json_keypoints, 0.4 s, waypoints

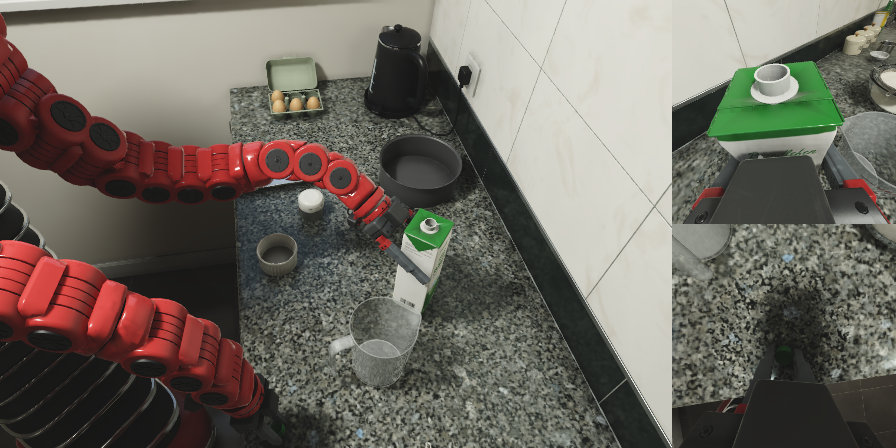R 636 155 17, 23 15 -96, 53 -85 0, 26. L 720 520 167, 85 5 -52, 6 -100 1, 67. Camera 879 -21 891, -37 54 -75, 81 58 1
{"right": {"points": [608.4, 137.6, 132.4, 623.9, 174.8, 17.1, 648.2, 135.5, 16.9]}, "left": {"points": [617.7, 514.8, 229.3, 722.8, 477.1, 167.4, 717.7, 563.8, 166.9]}}

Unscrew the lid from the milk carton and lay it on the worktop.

{"right": {"points": [608.4, 138.1, 132.1, 619.7, 182.0, 16.7, 652.6, 129.3, 16.6]}, "left": {"points": [617.5, 515.2, 230.2, 722.1, 482.4, 168.2, 717.7, 559.2, 167.8]}}
